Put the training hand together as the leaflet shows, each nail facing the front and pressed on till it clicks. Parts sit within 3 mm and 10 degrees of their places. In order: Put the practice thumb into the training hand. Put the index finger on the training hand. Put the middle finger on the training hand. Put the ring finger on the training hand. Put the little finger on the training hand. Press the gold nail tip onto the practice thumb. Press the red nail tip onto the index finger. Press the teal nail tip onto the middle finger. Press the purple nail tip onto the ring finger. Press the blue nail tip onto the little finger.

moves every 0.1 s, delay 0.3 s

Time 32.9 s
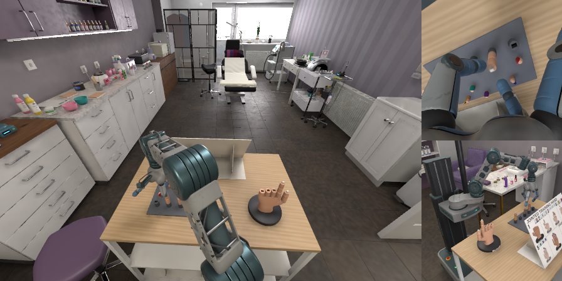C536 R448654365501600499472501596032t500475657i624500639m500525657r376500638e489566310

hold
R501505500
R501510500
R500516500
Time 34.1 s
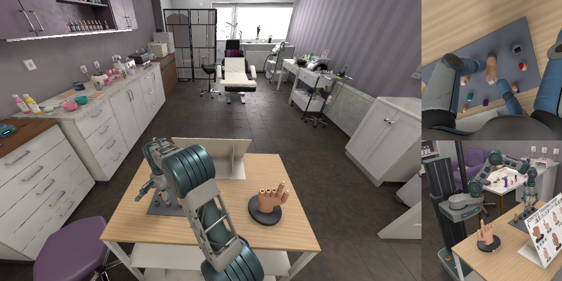C536 R448663365500600499472501596032t500475657i624500639m500525657r376500638e488568313

hold
Rt500504500m500496500
Rt500508495i499500501m500486493r503500502
Rt500519488i496500503m500471481r506500505
Rt500528481i493500506m500459468r507500506
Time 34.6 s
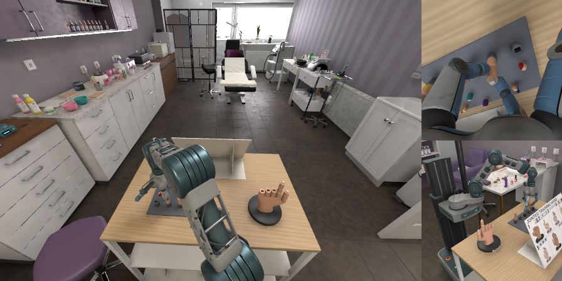C536 R448663365500600499472501596016t500483658i624500639m500518658r376500638e488568313

R501496500i493500506r507500505
R501489500i493500505r507500505
R501479500i493500505r507500505
R502470500t500525483i493500505r507500505
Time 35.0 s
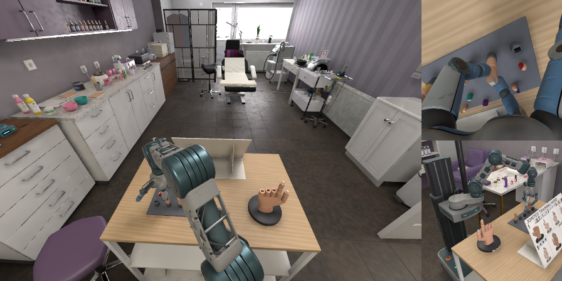C536 R448663365500600499472501596012t500485656i619500642m500516657r382500643e488568313

R512462499500500500500i493500505r507500504e511489487
R529456499i493500505r507500504
R545457498i493500504r507500504
R556464498500501500500
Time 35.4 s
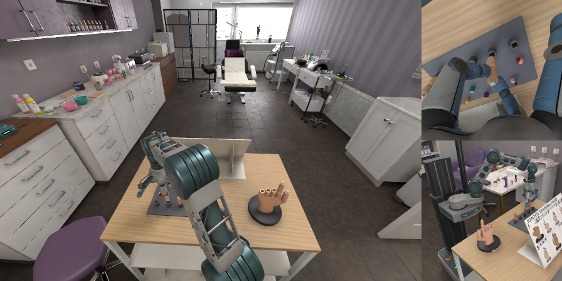C536 R449653365500600500472500596012t500485655i611500649m500516657r390500648e490565311

R561471497t500525484i498500501m500460468r504500503
R564476497i497500501r504500503
R566479497499501499500i497500502r505500503
R567482497
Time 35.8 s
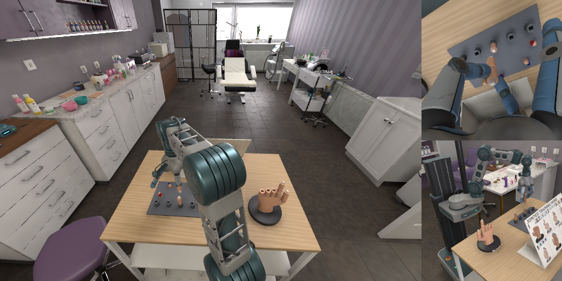C536 R469636364499600501473499596012t500485655i603500653m500516657r397500653e501558302

R567484497i497500501
R567486498499501499500i499500500e520498487
R568488498
R568489497i498500501
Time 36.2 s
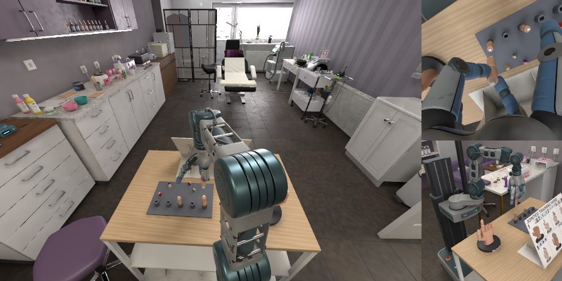C536 R496627362499600501474499596012t500485655i601500655m500516657r402500656e515554294

R569491497
R568493497499501499500
R568494497
R569496497
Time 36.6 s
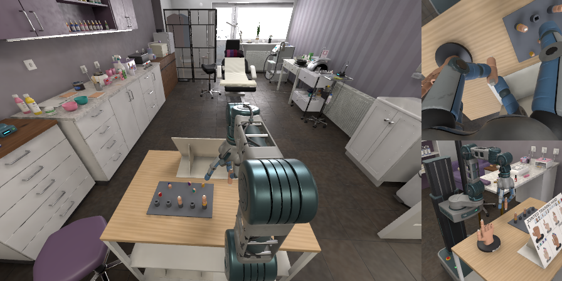C536 R525622361499600500474499597012t500485655i599500655m500516657r402500656e524553289

R565499498500501499500
R556502498
R541506498500501500500
R526509499
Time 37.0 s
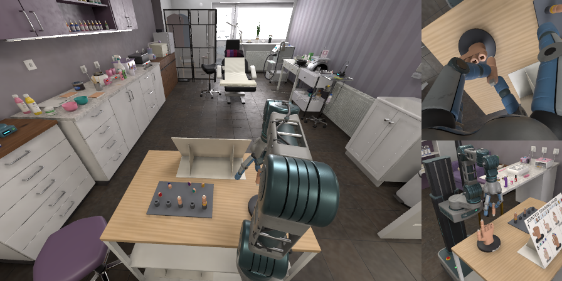C536 R554620359500600500475500597012t500485655i597500656m500516657r402500656e532554290

R513507500
R505503500
R501501500
hold
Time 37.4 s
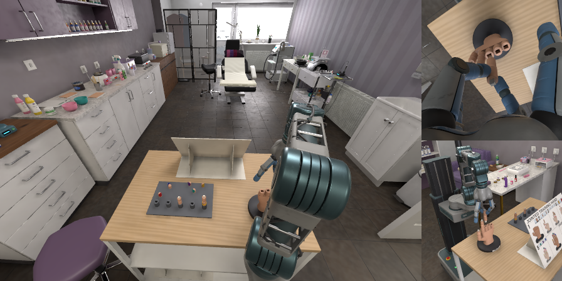C536 R569623358499600500476500597012t500485655i597500656m500516657r402500656e539553293

hold
R499505501500503499500
R499511502500505499500
R499513501t500524485m500460467
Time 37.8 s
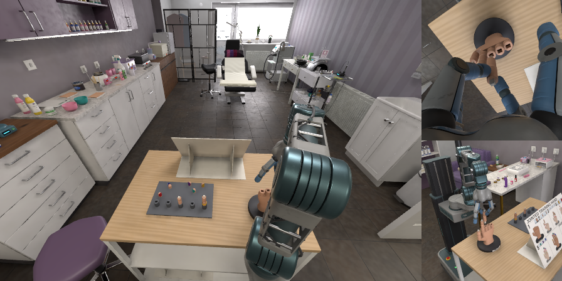C536 R570623358499600500476500597012t500485655i597500656m500516657r402500656e539553293

R500511500500501500500
R501509500
R500509500
R500509500
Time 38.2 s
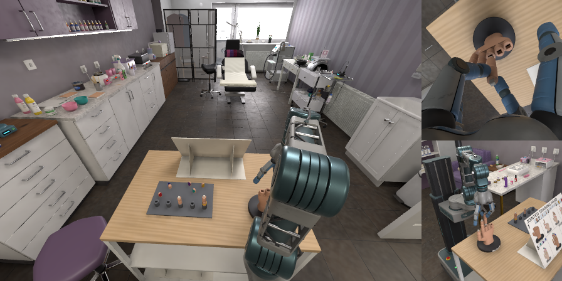C536 R570627359500600500481500598012t500485656i597500656m500516657r402500656e539553294

R500509500
R500507500
R500505500
hold
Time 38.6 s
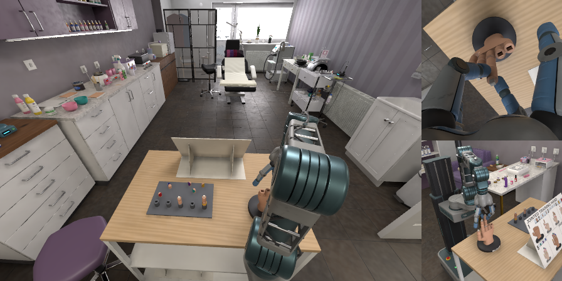C536 R570631359500600500481500598012t500485656i597500656m500516656r402500656e539553295

hold
Rt500519489m500468477
Rt500507497m500488494
Rt500499500m500501500
Rt500497500m500503500
R500502500t500495500m500505500
Rt500492501i513500493m500508500r487500493
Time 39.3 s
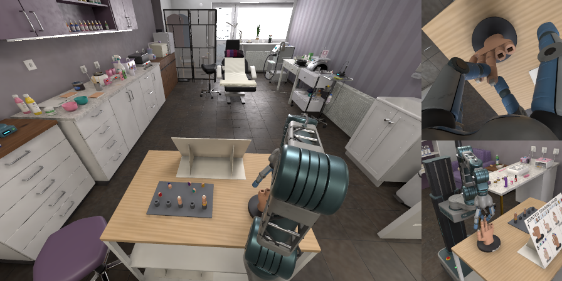C536 R570633359500600500481500598013t500484656i597500656m500516657r402500656e539553295

Rt500492501i520500488r483500490
Rt500496501i519500487r480500487
R501498500i515500489m500501500
R500492500i509500492r490500492e496500500
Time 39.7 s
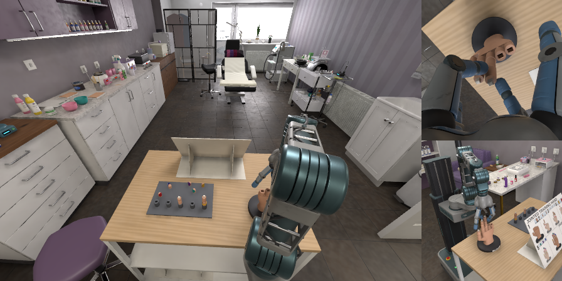C536 R570633359500600500481500598027t500477657i603500653m500523657r396500653e539553295

R498484500i506500495r494500494
R486475501i503500497r496500496
R473470501500501500500
R455479501r498500499
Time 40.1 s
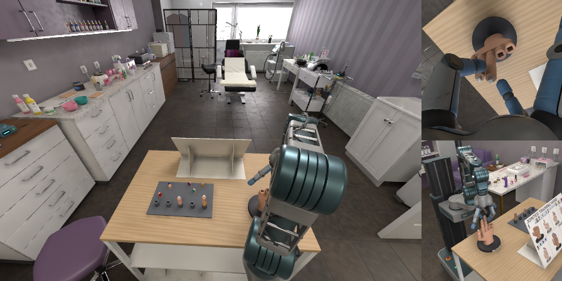C536 R570631359500600500481500598032t500475657i622500640m500525657r379500641e539553295

R442493502
R437506502500501501500
R437514502
R438521502500501501500
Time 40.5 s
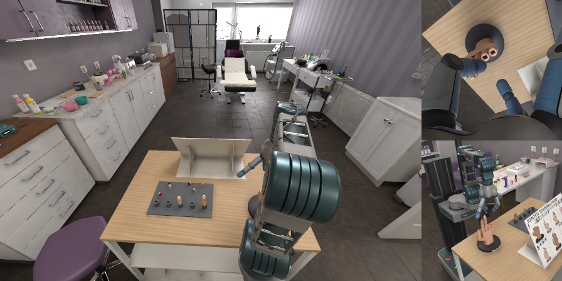C536 R556621359501600500482500598031t500475657i624500639m500525657r376500638e534553291

R439525502500501500500
R441528501500501500500
R443531501500501501500
R446534502500501501500
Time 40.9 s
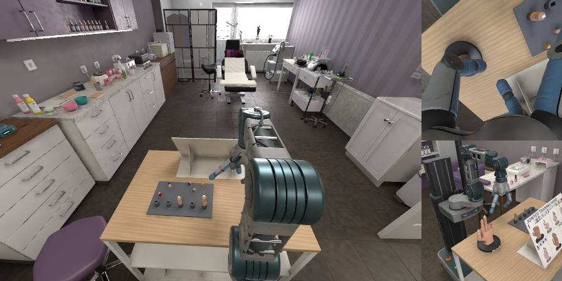C536 R529628361500600500484500599031t500475657i624500639m500525657r376500638e526553289

R449537502500501501500
R458537501
R470535501
R483527501501500501500
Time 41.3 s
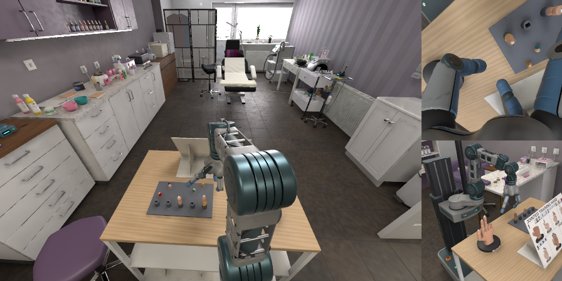C536 R505642361501600499485501599031t500475657i624500639m500525657r376500638e519554294

R493519501
R498510500
hold
hold
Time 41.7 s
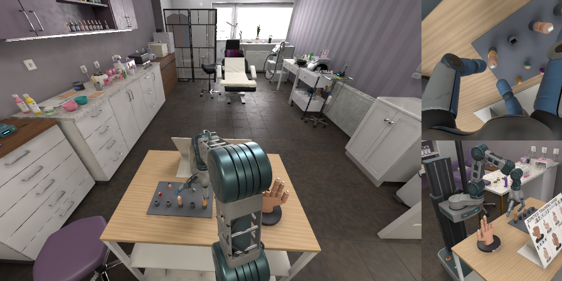C536 R494655362501600499486501599031t500475657i624500639m500525657r376500638e512556301

hold
hold
R501505500
R500510499
R500515499
